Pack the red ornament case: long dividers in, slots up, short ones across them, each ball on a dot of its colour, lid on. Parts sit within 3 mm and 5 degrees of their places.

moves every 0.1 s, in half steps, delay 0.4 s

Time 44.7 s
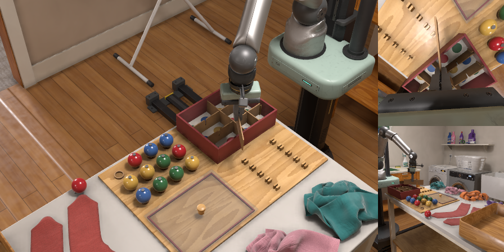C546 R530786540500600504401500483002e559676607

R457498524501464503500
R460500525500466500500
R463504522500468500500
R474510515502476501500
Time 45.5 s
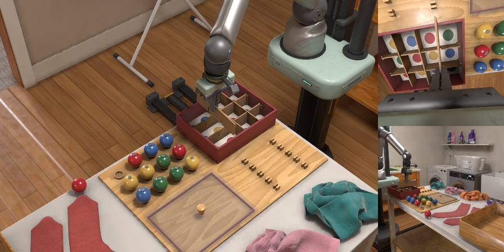C546 R513787550496600505424500436002e551677613

hold
R500510500498498499500
R500520500
R501518498
R503512497498500499500
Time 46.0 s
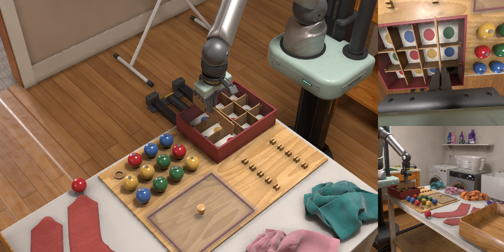C546 R512788551496600505425500434002e550678613

R500514500495500496500
R499522502492500493500
R497532501
R499538502499500497500
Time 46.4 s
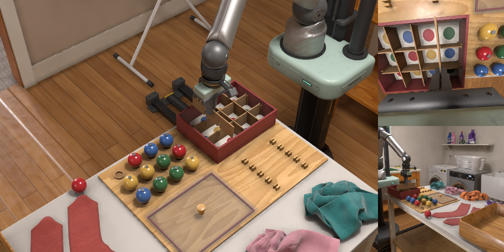C546 R512792550496600503426500433002e548679612

R500544500
R500544500
R500538500
R500530500
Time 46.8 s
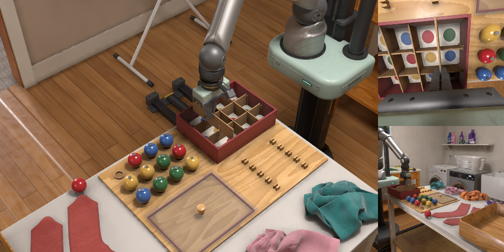C546 R512797551500600500426500433002e544682612

R500518500
hold
hold
R500502500500500500518
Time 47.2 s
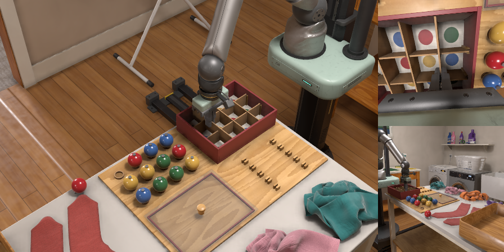C546 R512806551500600500426500433002e541686609

hold
hold
hold
R500492500
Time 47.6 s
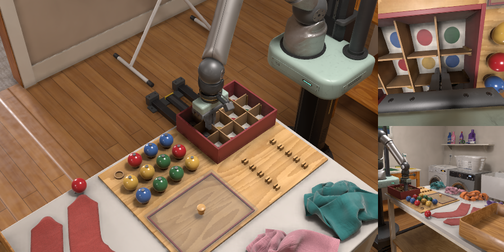C546 R512807551500600500426500433007e541686609

R500480500
R496460499500504500500
R489438496500508500500
R475442492500514500500
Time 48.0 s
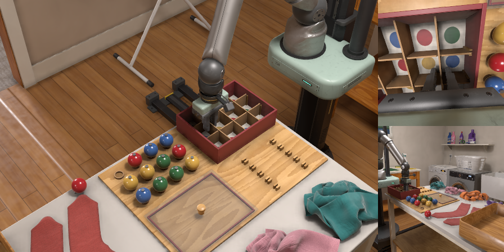C546 R512807551500600500426500433020e541686609

R458468486500526500500
R445492480500532500500
R442502477500534500500
R442504479500536500500
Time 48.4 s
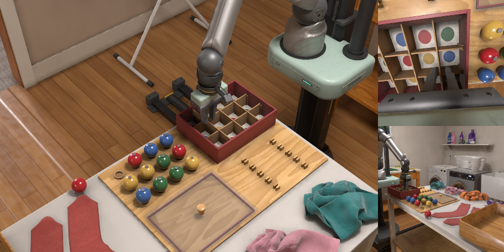C546 R509796550500600500422500438020e544682612

R443506481500534500500
R443504481500534500500
R444504480500534500500
R445504480500534500500
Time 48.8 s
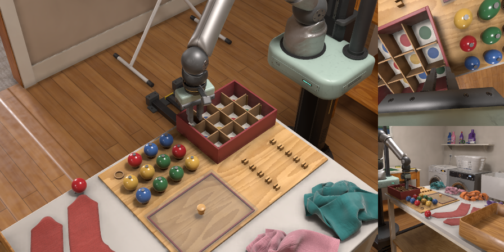C546 R495795545500600500407500464020e540687608

R449504481499532502500
R459502484499524502500
R471502491500516500500
R483502494500510500500
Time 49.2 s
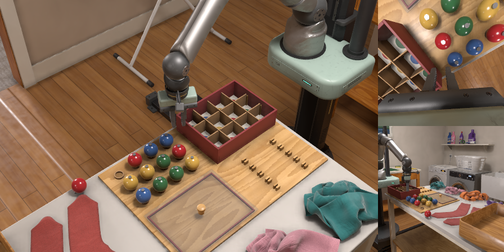C546 R484796541501600500401501486020e534695603

hold
hold
hold
R500514500
